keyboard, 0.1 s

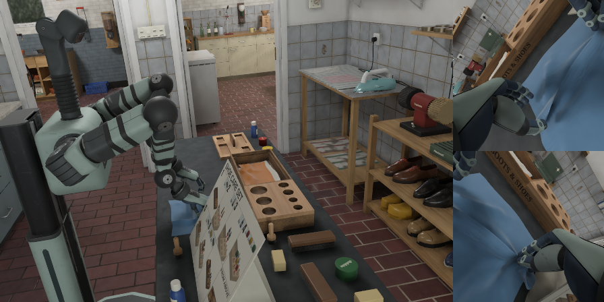R -144 692 1076, 0 100 0, 99 -1 17, 0, tips 14 36 105, 19 45 106, 2 40 104, -10 38 102. L -186 691 1244, 1 100 0, -99 1 -15, 42, tips 12 -12 105, 18 -67 106, 3 -67 105, -11 -67 102. Base. Camera 728, -3 39 92, 100 8 0

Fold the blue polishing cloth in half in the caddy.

L> a2 s1
